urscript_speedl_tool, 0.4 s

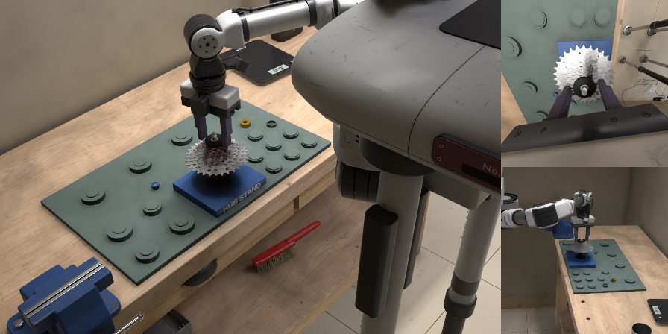R -112 693 988, -1 100 0, 85 0 -53, 50. Base. Camera 840, -3 62 79, 100 6 0

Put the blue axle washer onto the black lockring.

speedl(in_tool([-0.001, -0.004, -0.049, 0.00, 0.00, 0.00]), a=5)
rq_move(140)
set_base([0.000, 0.000, 0.000])
